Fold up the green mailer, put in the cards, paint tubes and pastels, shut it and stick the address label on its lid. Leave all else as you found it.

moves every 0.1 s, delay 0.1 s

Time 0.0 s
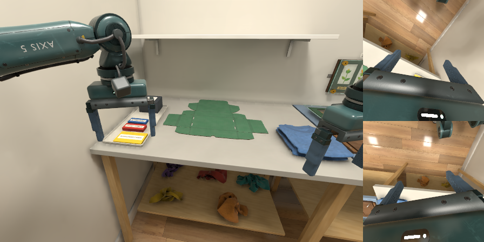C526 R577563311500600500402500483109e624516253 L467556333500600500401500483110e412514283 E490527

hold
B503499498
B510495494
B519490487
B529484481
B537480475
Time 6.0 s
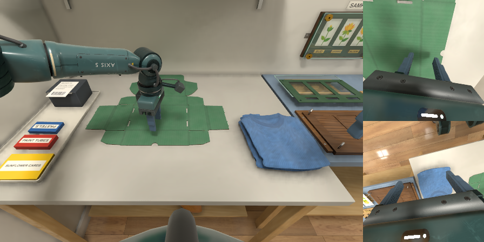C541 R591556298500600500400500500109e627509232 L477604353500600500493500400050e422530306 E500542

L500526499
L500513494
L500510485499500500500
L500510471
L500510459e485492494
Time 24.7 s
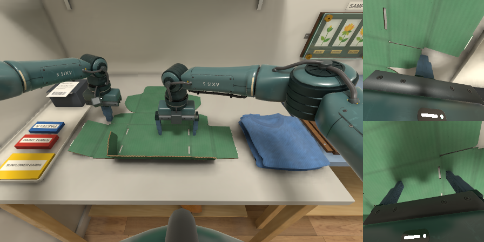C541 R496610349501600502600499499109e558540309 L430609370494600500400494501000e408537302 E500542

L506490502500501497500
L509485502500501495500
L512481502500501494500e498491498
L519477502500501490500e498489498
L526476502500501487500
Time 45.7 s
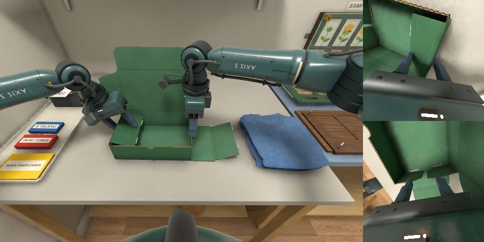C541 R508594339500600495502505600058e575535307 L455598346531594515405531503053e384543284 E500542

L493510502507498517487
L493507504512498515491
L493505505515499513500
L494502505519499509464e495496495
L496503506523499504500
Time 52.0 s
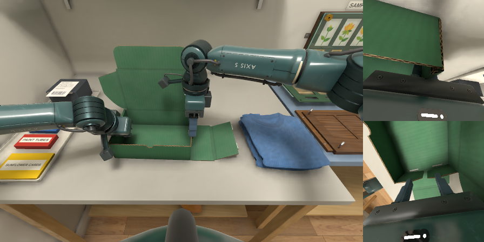C541 R508594340500600495502505600058e574535307 L449607348500585552400498504009e384543284 E500542

L495521502
hold
hold
R500510500500500499500 L495523502503500503507
R500511500501500499500 L494524502503500504500
L494525502503500504500
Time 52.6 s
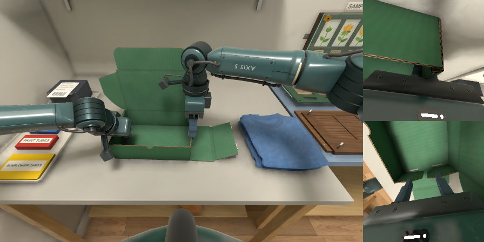C541 R508594340499600497502503600058e574535307 L449607348500585553400497504010e384543285 E500542

L494526502
hold
hold
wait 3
R500497500499500499460 L497515502503499499490
R503485499500498500460 L501506502503499496500
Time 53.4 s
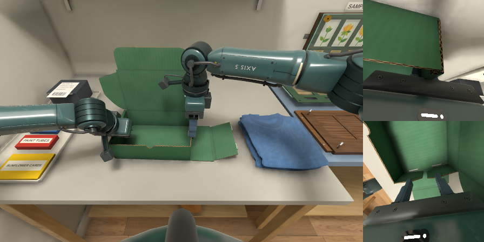C541 R508594340500600497503503600058e574535307 L449607348500585552400497505010e384543285 E500542

R515477500505486502460 L501504502
R530477499509474504460
R539485500511468505462
R541492500512467505500
R542498500511467505500e550504471
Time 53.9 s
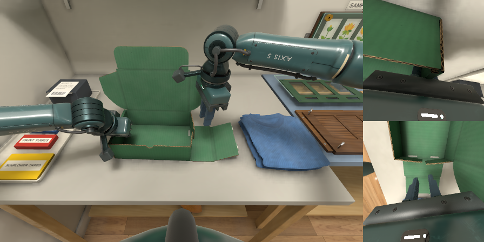C541 R522584339493599508464489593015e595532298 L449606347502585553400500504009e384543283 E500542

R542503500511468504500
R540509501511468504500
R539516501511467505500
R534523503511467505500
R528529504511467504500
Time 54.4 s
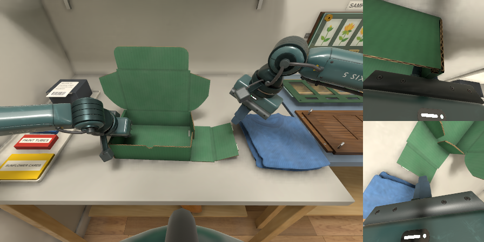C541 R544588338474595519420468551000e618540279 L449606347502585553400500504009e384543283 E500542

R518536505511468504500
R508539506511470504500
R500535505507481502500
R493527502
R485516501e493502510
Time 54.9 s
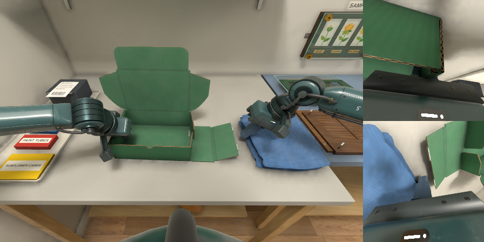C541 R549607340459589517410458504000e620549275 L449606347502585553400500504009e384543283 E500542

R480506500500500500500
R482492501
R487483501
R487477501
R485476501 L500506501502500499500
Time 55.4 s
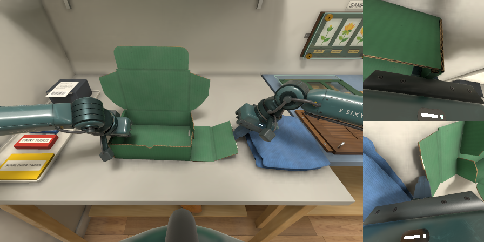C541 R542605341459589518410458504000e618547278 L449606347502585553400499504009e384543283 E500542

R482474501
R477474501500499500515
R471476501
R466480501499500500528
R464487501
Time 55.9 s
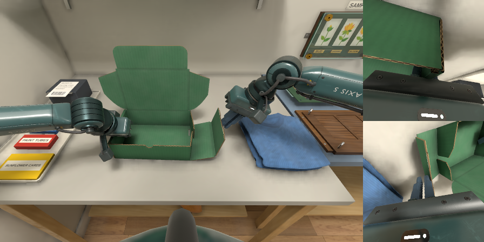C541 R530591341459589518409458503011e612542285 L449606347503585553400500504009e384543283 E500542

R464492502500500500525
R464498502e477494518
R465504502500500500521
R467511502
R470518501500500500511
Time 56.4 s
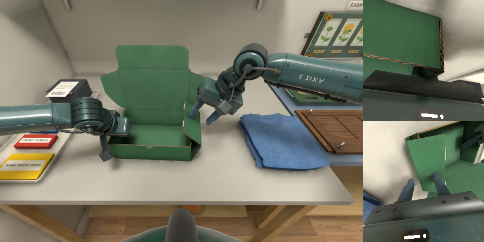C541 R511587342459590518409458504053e600539296 L449606347503585553400500505009e384543283 E500542

R479521501
R488521501
R495520501499500495500
R500517501499500490487
R503515500499500486500
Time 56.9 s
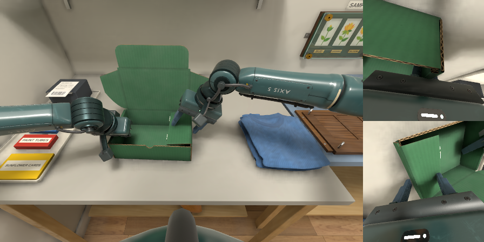C541 R501598342463591517407462504064e589543302 L449606347502585553400500505009e384543283 E500542

R506513500500500483475
R507511501504501482500
R507509502509501483490
R506506503513501485495
R506503504517501487462
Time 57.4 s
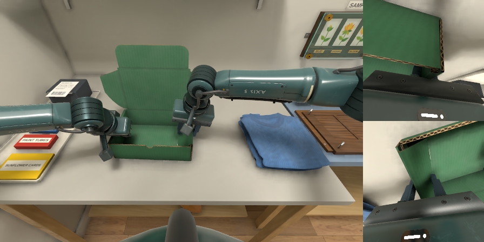C541 R504603342490597523401489504038e580538305 L449606347503585553400500505009e384543283 E500542

R505503505521501492500
R505504505522501496500
R504505504514501497500
R502505503505500497500
R501506503
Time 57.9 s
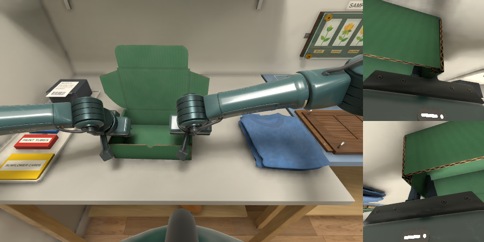C541 R506604344503584554400501503013e576535306 L449606348502585553400500504009e384543283 E500542

R502507503500501497500
R501508502
hold
hold
hold
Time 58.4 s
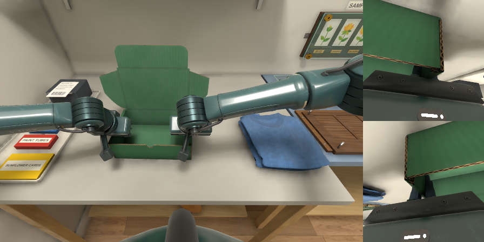C541 R506604344503584555400502503010e576535306 L449606348502585553400500503009e384543284 E500542

R500507502
hold
hold
hold
hold
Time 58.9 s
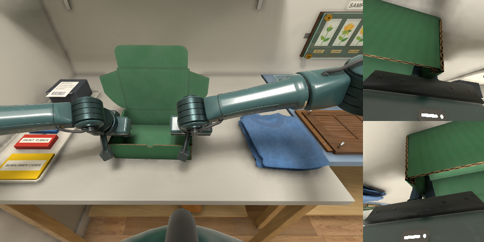C541 R507604344503584555400502503008e576535306 L449606348502585553400500503009e384543284 E500542

hold
hold
R501512501500501497507
R501519500
R502526499
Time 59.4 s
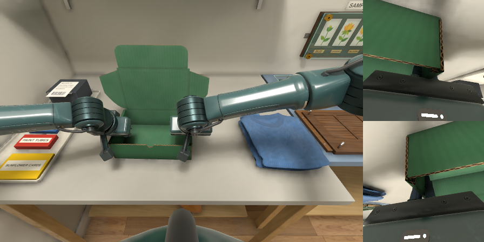C541 R507605344504583555400503503010e576536306 L449606348502585553400500503009e384543284 E500542

R502529498498501497507
R502528498
hold
R502522500503500498500
hold
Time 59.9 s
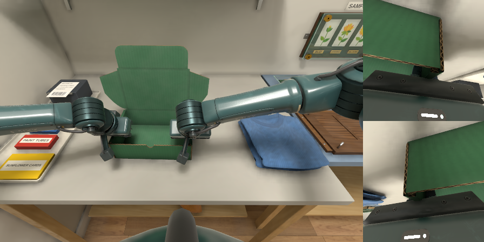C541 R507608344505585552400504503010e575537307 L449606348502585553400500503009e384543284 E500542

hold
hold
hold
R503511500504500498490 L503502501
R507502501 L507499501
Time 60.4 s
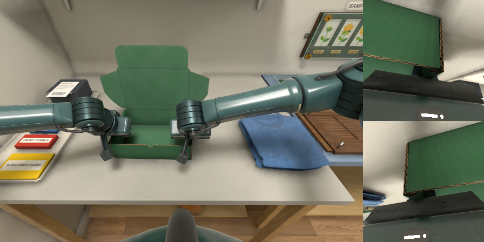C541 R507608343505586551400504503010e576537306 L449606348502585553400500503009e384543284 E500542

R518500503504499500500 L519499502502500499500
R528501506503498501500 L529500503501498499500
R532502507502498501500 L532501503500498500500
R530502506502498502500 L530501503500498500500
R521502505 L521501502
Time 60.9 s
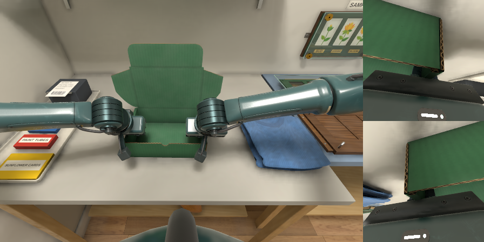C541 R519607345502585553400501502009e586536303 L461605348501584555400500502009e391544290 E500542

R511502503502499501521 L511501501499500499521
R504501502 L504500501
R502498501499500500500e502496499 L501497501498500500500
R501487502488500500500e497486500 L499486503488499501500
R500471503477500501500 L498472504476499501500
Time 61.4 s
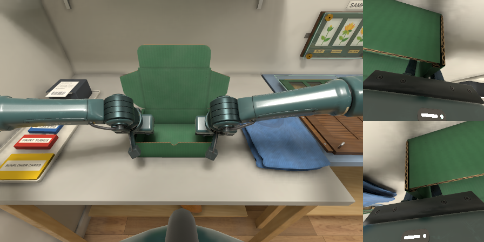C541 R524607346501586550400501501030e592535300 L466605349500586551400500501030e396544294 E500542

R499459494471500501500 L499460495470500500500
R502454485471502502514 L496455485470499499540
R514462488481513504500 L477463481480488498540
R529473496492526503500 L457475483492476498540
R537480502497534502500 L445485483497471499540e462494469
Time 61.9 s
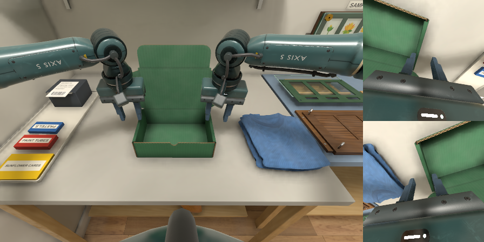C541 R530585343501600509402499521044e593524297 L455583343499600510402501482048e395532293 E500542

R537482504498535502500 L445490482498471499540e463497466
R538482506498535502500 L444494480498470499540e465499463
R538483506498534502500 L444497480499470499500
R538484507497534502500 L445501479499471499500
R538484508497534502500e512493488 L446504479498471499500
